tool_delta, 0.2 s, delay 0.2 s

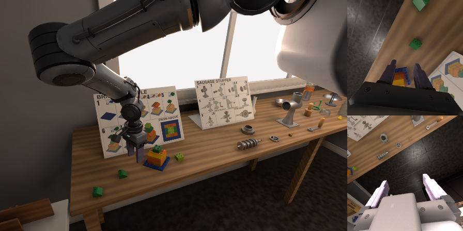R 663 50 793, 0 100 0, 100 0 9, 94. L -131 503 600, 0 100 0, -73 0 68, 47. Base. Camera 595, 2 46 89, 100 -5 0

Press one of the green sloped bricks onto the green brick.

R500500500500500500500 L599509526500500541500 B500500500
